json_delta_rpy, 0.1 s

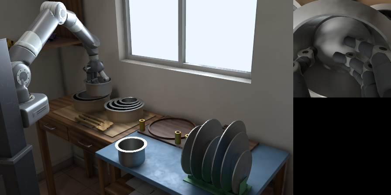R 707 -95 163, -3 -8 -100, 34 94 -9, 35, tips 0 -67 177, 30 12 176, 0 -9 162, -30 9 175. Base. Camera -953 -818 721, 91 23 -34, 23 -97 -4

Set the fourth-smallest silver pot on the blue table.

{"arm": {"position": {"x": -18.1, "y": -16.4, "z": -0.3}, "rotation": {"roll": 0.0, "pitch": 0.0, "yaw": -2.2}, "grip": 0.39}}
